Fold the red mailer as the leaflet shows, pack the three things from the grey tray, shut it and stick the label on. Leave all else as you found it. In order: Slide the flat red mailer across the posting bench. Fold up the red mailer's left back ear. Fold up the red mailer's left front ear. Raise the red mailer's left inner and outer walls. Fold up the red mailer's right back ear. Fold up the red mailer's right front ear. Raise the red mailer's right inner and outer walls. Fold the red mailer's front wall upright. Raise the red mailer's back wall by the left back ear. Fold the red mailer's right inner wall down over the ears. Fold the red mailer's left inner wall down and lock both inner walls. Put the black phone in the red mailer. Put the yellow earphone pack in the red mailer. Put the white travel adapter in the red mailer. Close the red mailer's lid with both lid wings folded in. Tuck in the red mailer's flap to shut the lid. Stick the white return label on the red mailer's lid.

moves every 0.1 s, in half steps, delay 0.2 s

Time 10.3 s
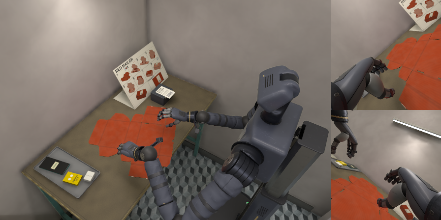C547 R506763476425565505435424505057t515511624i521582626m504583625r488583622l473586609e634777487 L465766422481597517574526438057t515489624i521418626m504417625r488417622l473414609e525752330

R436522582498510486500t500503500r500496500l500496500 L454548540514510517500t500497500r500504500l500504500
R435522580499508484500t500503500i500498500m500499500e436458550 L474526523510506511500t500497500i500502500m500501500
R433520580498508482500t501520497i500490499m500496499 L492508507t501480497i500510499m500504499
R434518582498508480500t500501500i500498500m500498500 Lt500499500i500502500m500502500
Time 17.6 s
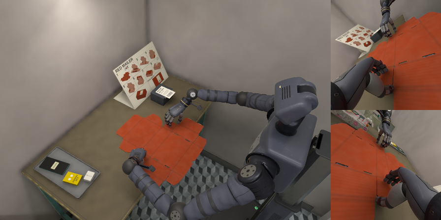C547 R525795499483598488420480444051t520511625i521578626m504578625r488578622l473580609e628752514 L480795431504598520482521404044t517482624i521422626m504422625r488422622l473419609e525751342

R498502501500500500500i500498500m500498500r500498500l500498500 L498502501t497506501
R499490503497500503500t499503500m500499500 Lt497507501
R498474507494498508500t502508499i500494499m500497499
R501472502496496508500t503500501i500499500m500499500 Lt497505500
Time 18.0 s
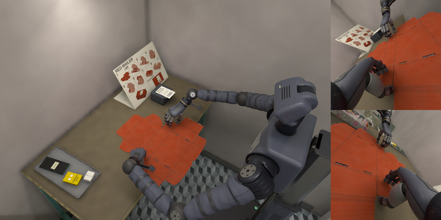C547 R525795500484598488420480444046t514517624i521577626m504578625r488578622l473580609e628752514 L480795431504598520482521404045t516483624i521422626m504422625r488422622l473419609e525751342

R503482491497496505500i500501500 Lt497505500
R510490474499496503500 L493500498509502501500t497504500
R518494457500496500500t500499500 L487496498522502503500
R523494440500496500500 L484494497531502505500
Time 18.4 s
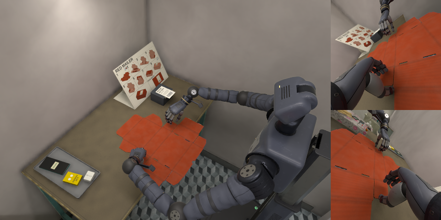C547 R525790499479597485422474443041t515519625i521575625m504575625r488577622l473578609e630752515 L480795431504598520482521404048t515485625i521422626m504422625r488422622l473419609e525751342

R527494428500496500500 L484494495533502504500t497501500
R533498420500496500500 L484496497533500504500
R536496415500496500500 L485496500533498504500t499499500
R538498410 L485498500533496504500
